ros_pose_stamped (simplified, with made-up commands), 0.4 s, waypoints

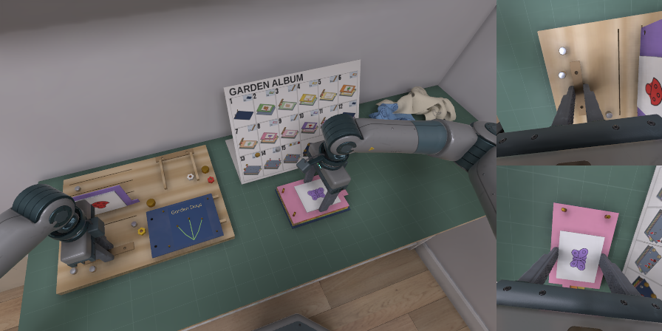R 518 -175 837, 0 -1 -100, 100 0 0, 89. L 533 414 831, 0 0 -100, 100 1 0, 19. Base. Camera 223 143 1522, 54 -19 -82, -32 -95 1
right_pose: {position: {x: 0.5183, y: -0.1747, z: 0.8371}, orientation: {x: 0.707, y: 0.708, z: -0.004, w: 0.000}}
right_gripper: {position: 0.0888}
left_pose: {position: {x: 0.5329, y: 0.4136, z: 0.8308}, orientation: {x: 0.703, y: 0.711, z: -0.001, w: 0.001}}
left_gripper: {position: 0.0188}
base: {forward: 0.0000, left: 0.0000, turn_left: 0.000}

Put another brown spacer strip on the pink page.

right_pose: {position: {x: 0.5172, y: -0.1749, z: 0.8365}, orientation: {x: 0.707, y: 0.708, z: -0.004, w: 0.005}}
right_gripper: {position: 0.1028}
left_pose: {position: {x: 0.5330, y: 0.4137, z: 0.8307}, orientation: {x: 0.703, y: 0.711, z: 0.000, w: 0.001}}
left_gripper: {position: 0.0000}
base: {forward: 0.0000, left: 0.0000, turn_left: 0.001}
